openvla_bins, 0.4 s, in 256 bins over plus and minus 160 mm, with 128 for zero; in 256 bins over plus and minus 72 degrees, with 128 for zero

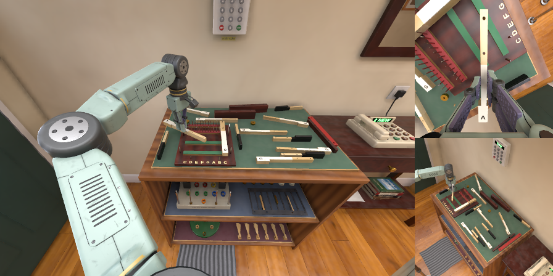R -107 -52 692, 0 77 64, -57 53 -63, 12. Base. Camera 518, 0 -77 -64

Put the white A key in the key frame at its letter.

159 123 127 128 79 87 0 128 128 128
